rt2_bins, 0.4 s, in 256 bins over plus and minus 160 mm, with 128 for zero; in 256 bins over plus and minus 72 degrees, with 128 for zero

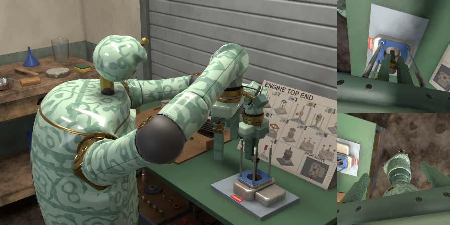R 400 -231 346, 0 0 -100, -44 -90 0, 110. L 532 87 145, 0 0 -100, 83 55 0, 15. Base. Camera 242 -1201 833, 2 93 -38, 100 -3 -3

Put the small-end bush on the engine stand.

0 128 128 128 128 128 128 0 131 124 128 128 128 128 236 128 128 128
